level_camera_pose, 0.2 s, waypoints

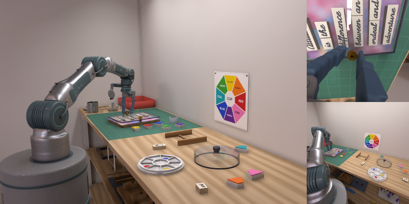R -199 362 1819, -11 99 -2, -98 -11 -19, 33. Base. Camera 414, -1 16 99, 100 3 0
R450591705489599498402489481033 B500500500

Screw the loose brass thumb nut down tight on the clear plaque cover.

R451591703492599493427489433033
